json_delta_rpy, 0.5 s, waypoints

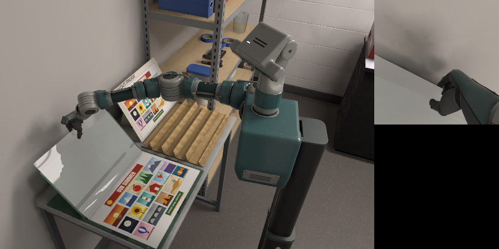R 786 -114 205, 0 -1 -100, 94 -34 0, 9, tips 15 30 124, 15 64 125, 6 44 74, -10 40 66, -21 39 59. Base. Camera 117 784 1084, 16 -77 -62, -97 -23 3

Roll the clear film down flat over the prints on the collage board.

{"arm": {"position": {"x": -19.4, "y": 3.6, "z": 13.1}, "rotation": {"roll": 0.1, "pitch": 0.1, "yaw": 0.0}, "grip": 0.00, "thumb": {"thumb_x": 0.1, "thumb_y": 8.1, "thumb_z": 0.0}, "index": {"index_x": 1.3, "index_y": -9.6, "index_z": 0.2}, "middle": {"middle_x": -0.4, "middle_y": 0.2, "middle_z": -0.7}, "ring": {"ring_x": -0.1, "ring_y": 0.0, "ring_z": -0.5}, "little": {"little_x": 0.2, "little_y": 0.0, "little_z": 0.1}}}
